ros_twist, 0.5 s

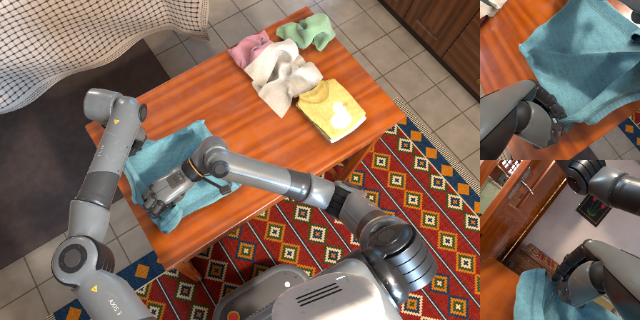R 470 144 824, -4 56 -83, -5 83 56, 0, tips 17 46 121, 25 58 124, 6 57 124, -13 53 121. L 666 154 826, 0 56 -83, -2 83 56, 0, tips 15 -45 120, 24 -56 124, 6 -57 124, -13 -53 120. Base. Camera 143 74 1834, 32 -17 -93, -50 -87 -1

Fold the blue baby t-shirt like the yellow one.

right_twist: {linear: {x: 0.000, y: -0.021, z: -0.054}, angular: {x: -0.26, y: -0.03, z: 0.00}}
right_gripper: {position: 0.000}
right_thumb: {thumb_x: 0.000, thumb_y: 0.000, thumb_z: 0.000}
right_index: {index_x: 0.000, index_y: 0.000, index_z: 0.000}
right_middle: {middle_x: 0.000, middle_y: 0.000, middle_z: 0.000}
right_ring: {ring_x: 0.000, ring_y: -0.002, ring_z: 0.000}
left_twist: {linear: {x: 0.002, y: -0.019, z: -0.054}, angular: {x: -0.26, y: -0.01, z: -0.01}}
left_gripper: {position: 0.000}
left_thumb: {thumb_x: 0.000, thumb_y: 0.000, thumb_z: 0.000}
left_index: {index_x: 0.000, index_y: 0.000, index_z: 0.000}
left_middle: {middle_x: 0.000, middle_y: 0.000, middle_z: 0.000}
left_ring: {ring_x: 0.000, ring_y: 0.000, ring_z: 0.000}
cmd_vel: {linear: {x: 0.000, y: 0.000}, angular: {z: 0.000}}
